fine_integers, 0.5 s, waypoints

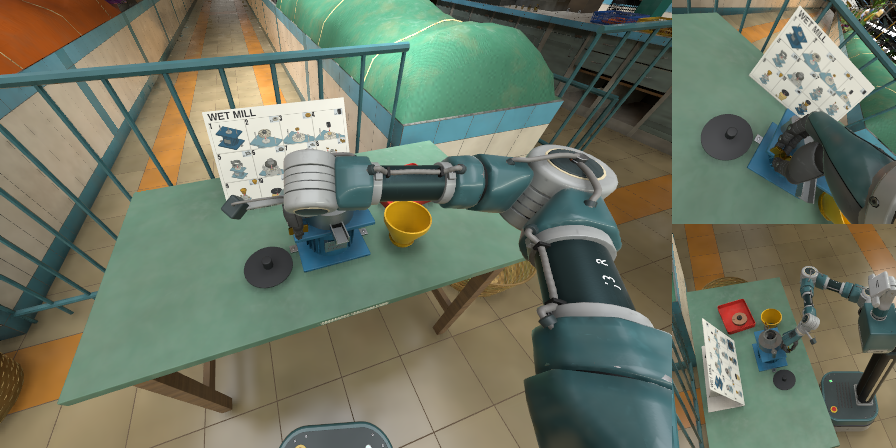R 482 55 172, 0 0 -100, 96 28 0, 8, tips 16 34 124, 23 56 124, 6 57 126, -10 42 56, -21 41 51. Base. Head -3 47. Camera 132 -7 567, 67 -4 -74, -6 -100 0
48150,5477,17214,-18860,-25061,-35,772,1614,3392,12405,2314,5615,12439,607,5713,12574,-1026,4171,5632,-2146,4059,5125,0,0,0,-604,8279

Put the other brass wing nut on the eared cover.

55923,6270,20570,-19292,-24762,-65,0,1517,4325,12118,2297,5424,12358,588,4963,12204,-1056,4265,5604,-2138,4149,5045,5,0,0,-618,8274
